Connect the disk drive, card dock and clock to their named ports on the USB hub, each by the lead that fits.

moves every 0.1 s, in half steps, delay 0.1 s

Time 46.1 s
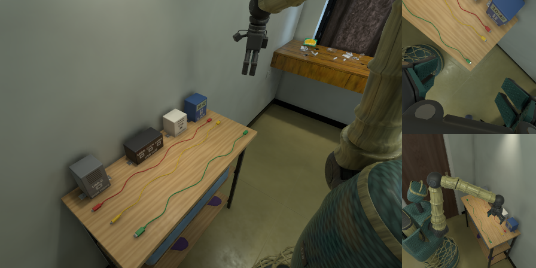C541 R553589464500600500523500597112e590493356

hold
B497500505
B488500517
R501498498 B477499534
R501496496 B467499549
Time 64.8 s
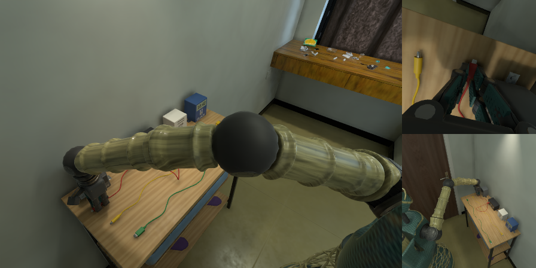C541 R415673354495600503420494559013e520563319

R504468498500518500500
R503478499500532500500
R503486499501538498500
R506488499501538498500
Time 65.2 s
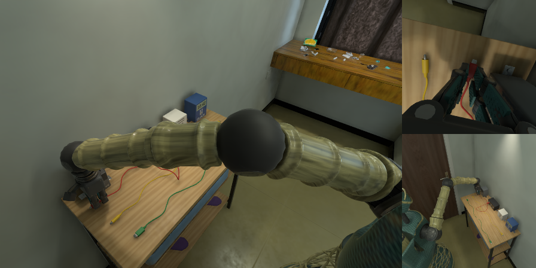C541 R415668353495600504428494569013e522561317

R507484500500536500500e503504478
R508484498498536499500e504504479
R508486498500538500500
R509490501500538500500
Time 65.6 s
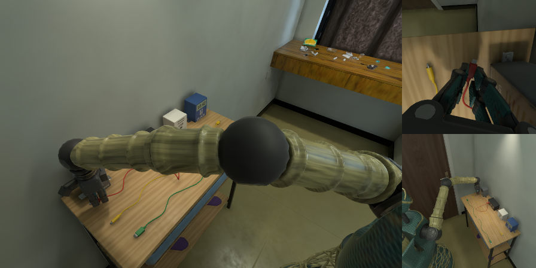C541 R417665353497600505450495586013e523562312

R512490501500536500500
R513490499498536499500
R514492500500538500500
R515494503500538500500
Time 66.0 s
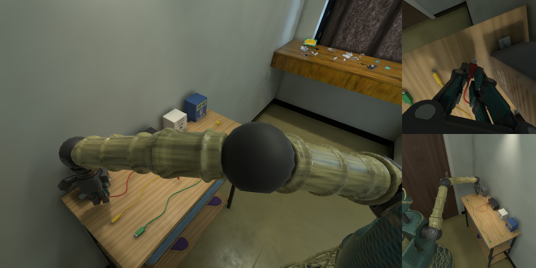C541 R419663353499600505476495597013e524562309

R516498501498536499500e503506481
R514500500498536499500
R514502500500536500500
R516502501500536500500
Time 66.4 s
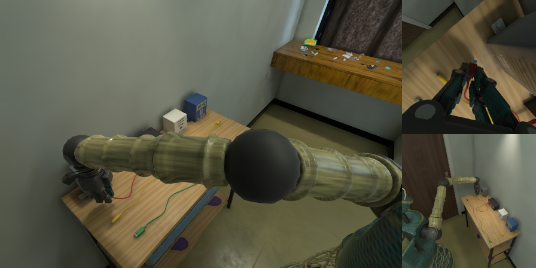C541 R422662354500600504504496600013e525562305

R516502501500538500500
R514502500500538500500
R514502500500536500500e502510482
R517502504500536500500e503508485
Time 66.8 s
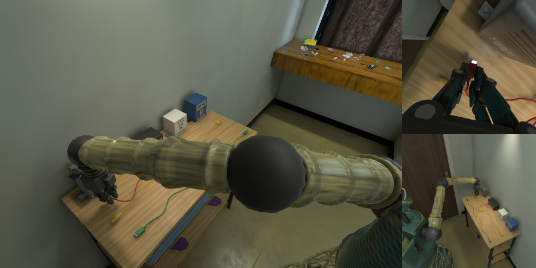C541 R425663354501600504531496595013e526563302

R515504503498538499500e504496498
R512504503498536499500e502486511
R504506512500524500500e497492515
R498506518500512500500
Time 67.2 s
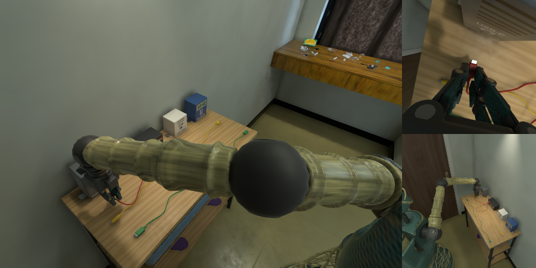C541 R428664355502600503556497583013e526562301

R496504514
hold
hold
hold
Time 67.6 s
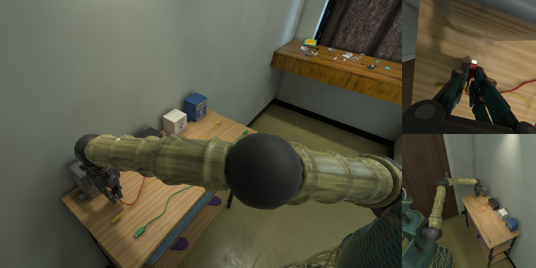C541 R428665357502600503560497580013e525563304

hold
R479498503503502499500
R460498507504502501500
R459500511
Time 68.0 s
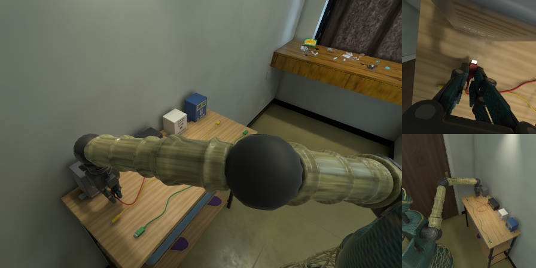C541 R426664357502600503560496580013e524564304

R473500516
R483496515
R487498508
R490500508502500501500
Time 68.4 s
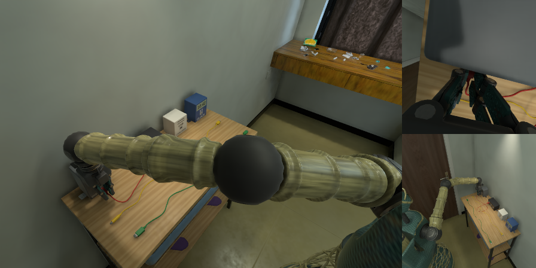C541 R419664360502600505561495579013e521568309

R490500508
R493498507
R492498509
R489498509
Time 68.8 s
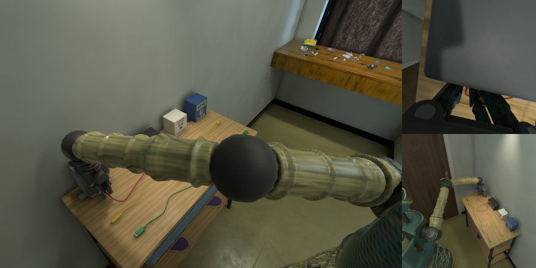C541 R417665361502600505561495579013e519569311

R485498512
R486498510
hold
R494498506
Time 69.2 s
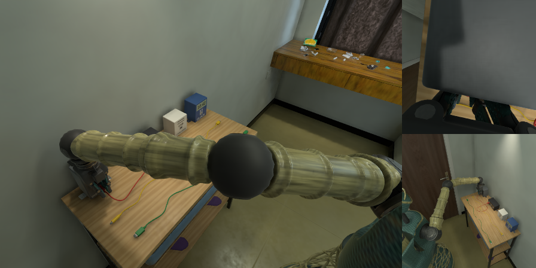C541 R416664362503600504561495579013e518571313

R502498501
R503498499
hold
R501498498
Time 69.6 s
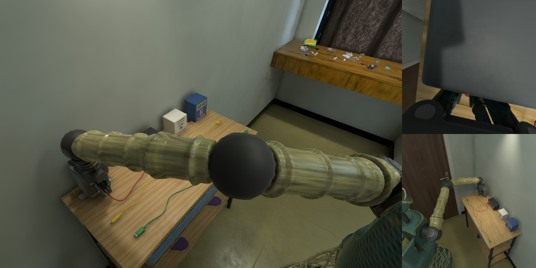C541 R416665362502600505560495580013e519569312

hold
R503498499500500500514
hold
hold
hold
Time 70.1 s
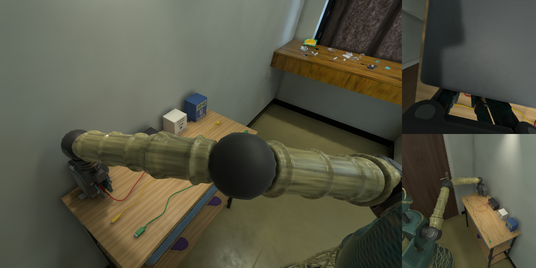C541 R417665362502600505560495580027e519569312

R501494498
R512470493500502500500e513486484
R526446493500504500505e524468475
R553440511500516500500
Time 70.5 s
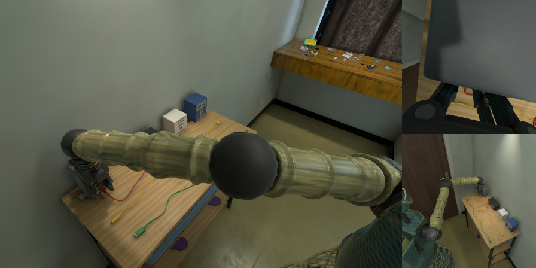C541 R418662362502600505561495579027e520568310

R575452535500530500500
R584476558500534500500
R585494571498536499500e521466497
R581502577498536499500e513476506
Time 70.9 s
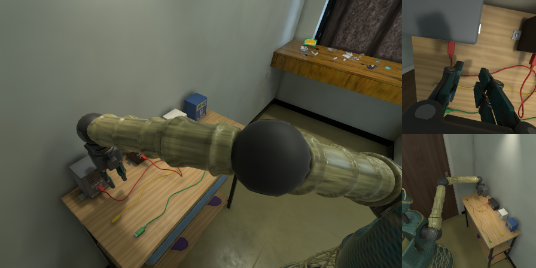C541 R432652368501600505574496567032e527557306

R578502581498536499500e510478514
R577500582500536500500e506480521
R576502584500536500500e503482524
R575504583500536500500e501486527
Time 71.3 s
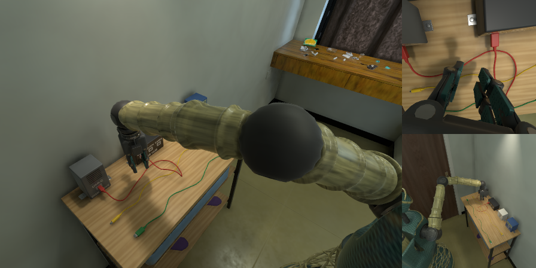C541 R448653386502600503589497545032e530551309

R575504583500536500500e499488531
R575502583500536500500e498490535
R573500582500534500500e497490537
R573502585500534500500e495492540
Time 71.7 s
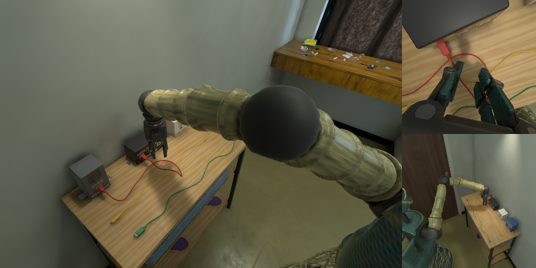C541 R464653404501600501598498520032e530548316

R575502583500536500500e494494542
R575502583500536500500e495496544
R575502583500536500500
R576502584500536500500
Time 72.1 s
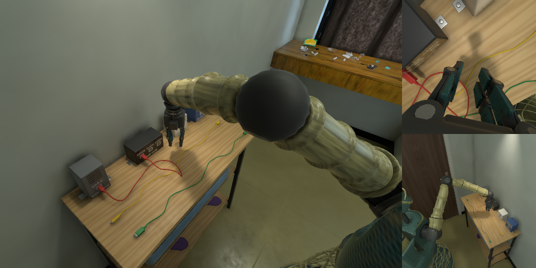C541 R480654422501600500600499493032e529546325

R575502583502534501500
R573502582503534499500e492504552
R573500582501536498500e491510554
R573502582500536500500e494508560
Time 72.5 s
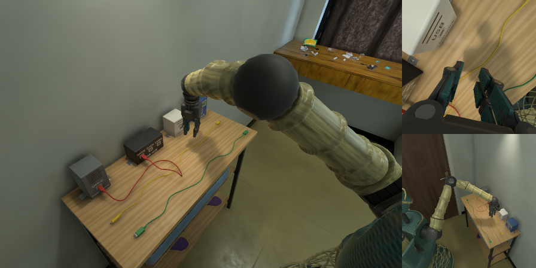C541 R496654441500600500595500468032e528545338

R575504583502534501500e497506565
R575504583502524501500e501502570
R573506582500514500500e505502575
R574514580e507502579
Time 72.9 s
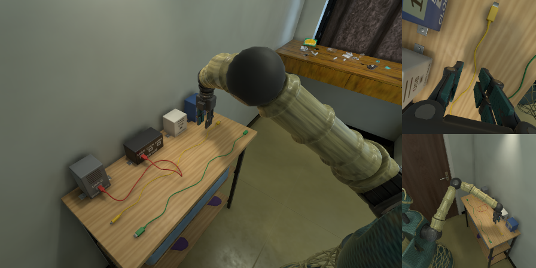C541 R512655459500600500584500446032e528546352

R572524576e510504579
R559528563e508508568
R543526543
R523516520503500499500
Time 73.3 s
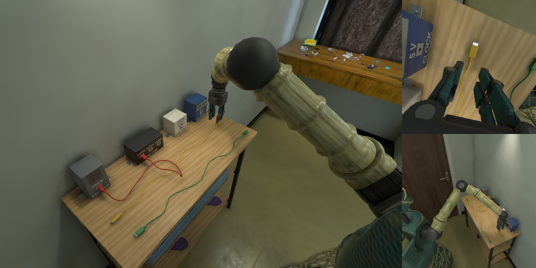C541 R526660475500600499583500444032e530547369

hold
hold
hold
R498524503500500500497
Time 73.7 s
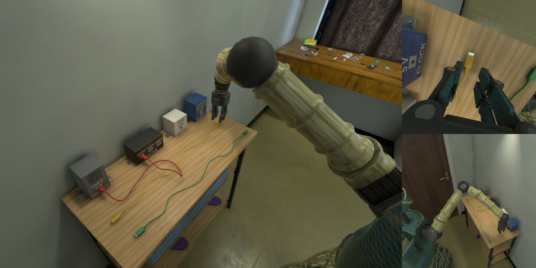C541 R529662478500600500583500444032e530548372

R496546509
R497552508
R498540503
R499520497
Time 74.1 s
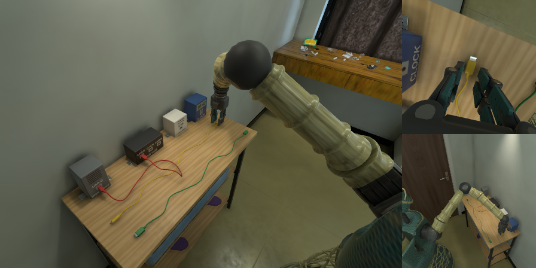C541 R528670480500600500583500444029e529551376

R499506497
R501500498
hold
R501498498500500500471
